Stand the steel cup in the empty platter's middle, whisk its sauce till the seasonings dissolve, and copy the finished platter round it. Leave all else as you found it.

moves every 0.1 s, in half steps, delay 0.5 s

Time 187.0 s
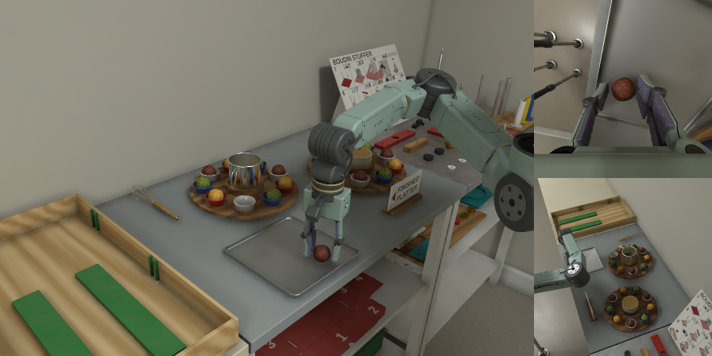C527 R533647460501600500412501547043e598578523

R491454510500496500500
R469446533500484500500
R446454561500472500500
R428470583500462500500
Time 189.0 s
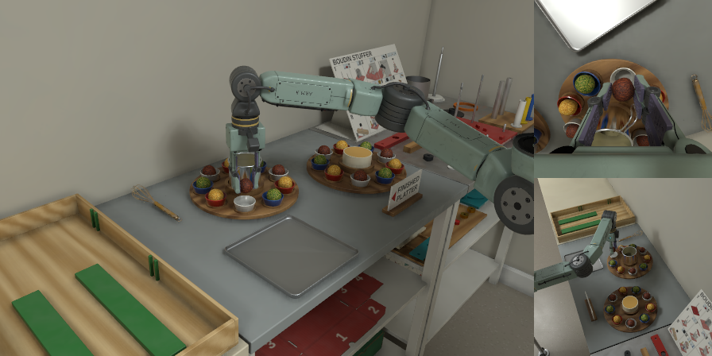C527 R489633510501600499404500471035e578584515

R502518500
R504536499
R504542499
R502530499
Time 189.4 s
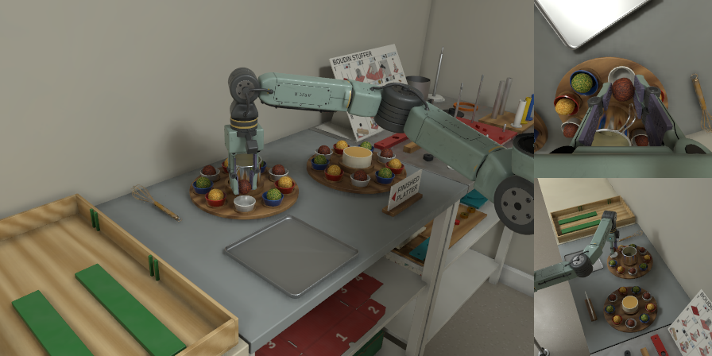C527 R488634510500600500404500471035e578585515

R500518498
R500508500500498500512
R500504500
hold
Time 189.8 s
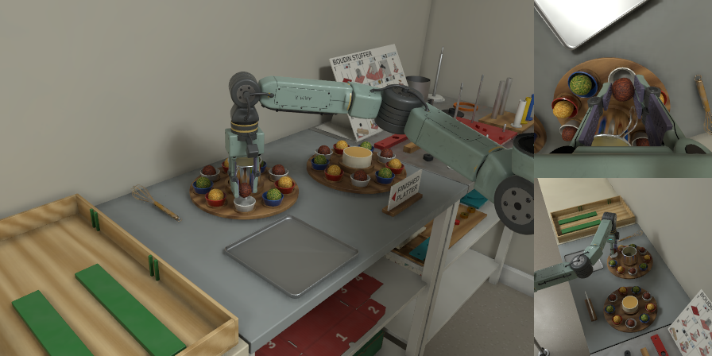C527 R489637510500600500404500471035e578586515

hold
R498496500
R498472500
R500444500
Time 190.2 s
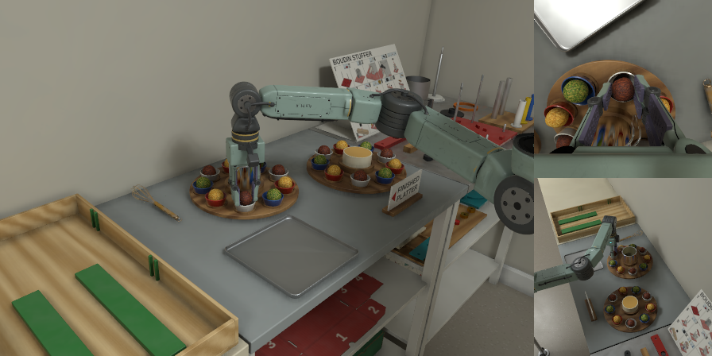C527 R489642510500600500404500472035e579588516

R502420499
R502408499500500500540
R514408493500500500540
R531412485498500500540
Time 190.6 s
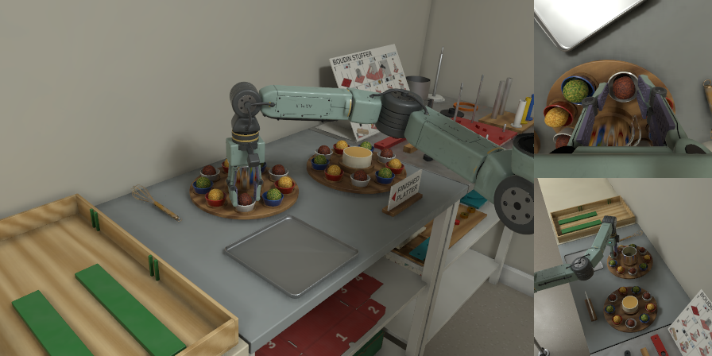C527 R489642510500600500404500471047e579588516

R554430474500500500540
R568448468500500500540
R575462463500500498540
R573470463499502498540
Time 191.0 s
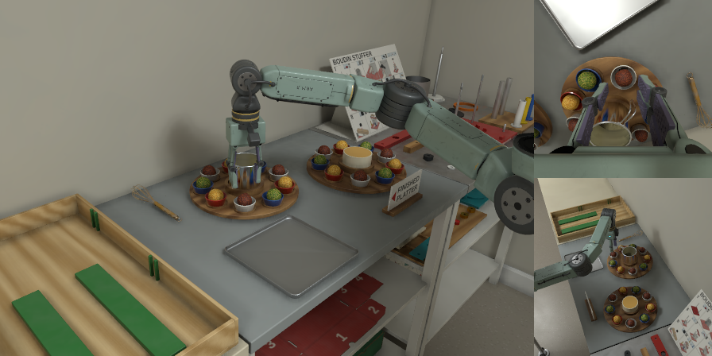C527 R489627510500600500404500471048e578581514

R566476467498502500535
R557480471498500500500
R538488481
R519494490
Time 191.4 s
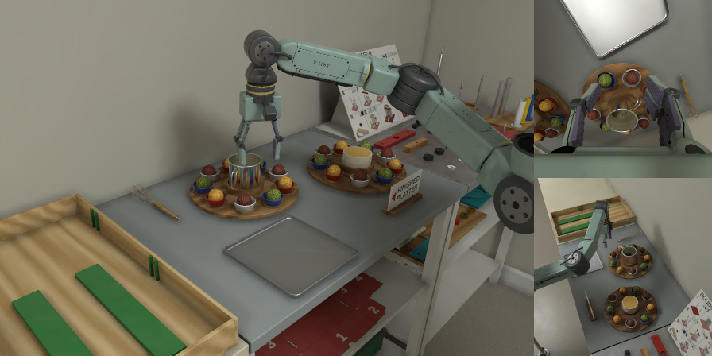C527 R499611505499600500404499471076e586573516

hold
R502500499
hold
hold
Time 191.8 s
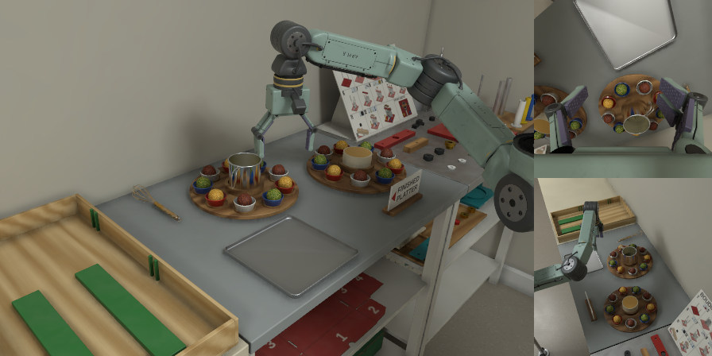C527 R513605498499600500404499471111e598569520

hold
hold
hold
hold
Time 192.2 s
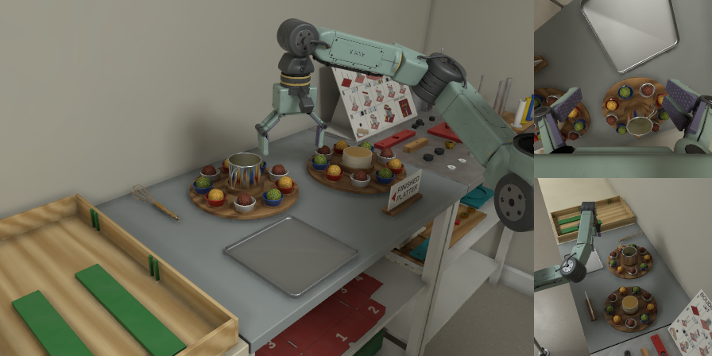C527 R516605497500600500404500471120e600569520

hold
hold
hold
hold
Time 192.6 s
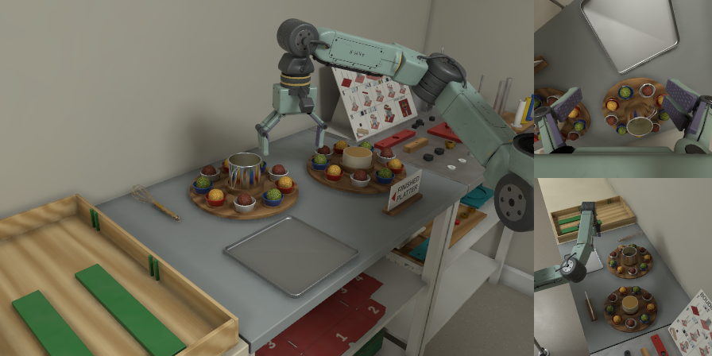C527 R516605497500600500404500471120e600569520

hold
hold
hold
hold
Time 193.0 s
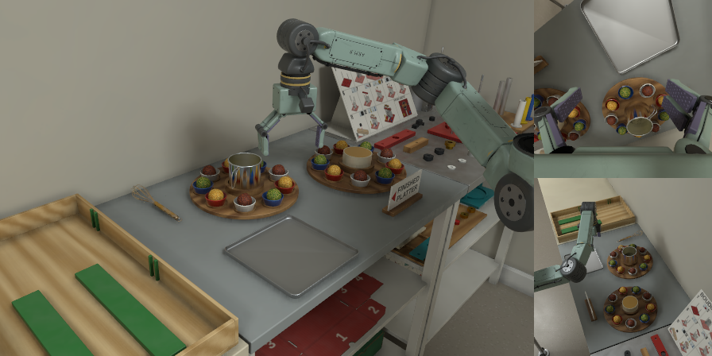C527 R516605497500600500404500471120e600569520

hold
hold
hold
hold
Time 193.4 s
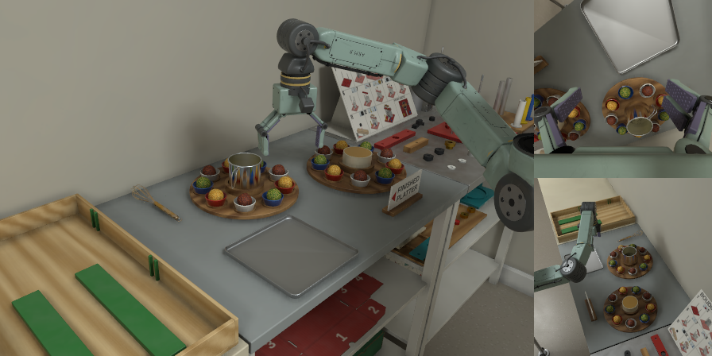C527 R516605497500600500404500471120e600569520

hold
hold
hold
hold
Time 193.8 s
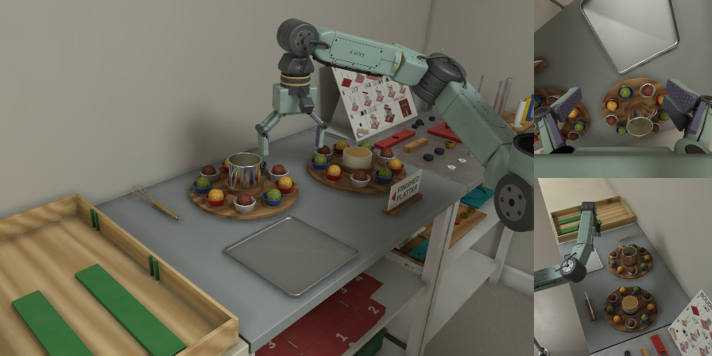C527 R516605497500600500404500471120e600569520

done
